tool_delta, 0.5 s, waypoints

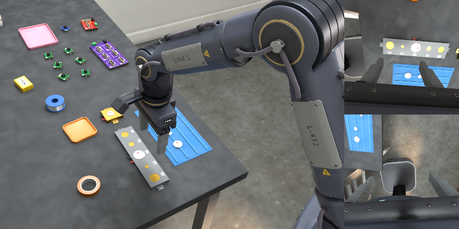R 294 471 743, 0 100 0, 74 0 67, 110. L 6 641 582, 0 100 1, -52 -1 85, 73. Camera 1544, 6 70 72, 100 -8 0

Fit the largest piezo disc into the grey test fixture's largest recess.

R501500500500500500500 L499497498500500500537
